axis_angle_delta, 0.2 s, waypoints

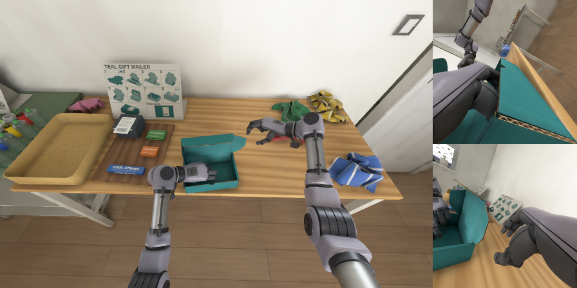R 709 -164 971, 7 54 -84, 58 66 48, 45, tips 15 17 124, 23 76 125, 5 77 126, -11 40 66, -27 37 60. L 585 38 848, 43 -35 -83, 4 93 -37, 43, tips 15 -19 124, 23 -77 125, 5 -77 125, -11 -40 66, -27 -38 59. Base. Head 0 52. Camera 235 0 1529, 62 0 -79, 0 -100 0

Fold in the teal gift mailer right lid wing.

right position: 1.8 0.8 0.1; rotation: -0.27 0.80 -0.53 3.7; gripper: 4.6; thumb: 0.0 -0.1 0.1; index: 0.0 0.0 0.0; ring: 0.0 0.1 0.0; little: 0.0 0.1 -0.1
left position: 0.0 0.0 -1.3; rotation: -0.14 0.72 0.68 0.3; gripper: 4.5; thumb: 0.1 0.2 0.0; index: 0.0 -0.1 0.0; middle: 0.0 -0.1 0.0; ring: 0.0 0.0 -0.1; little: 0.0 0.0 0.0
base: 0.0 0.0 0.0
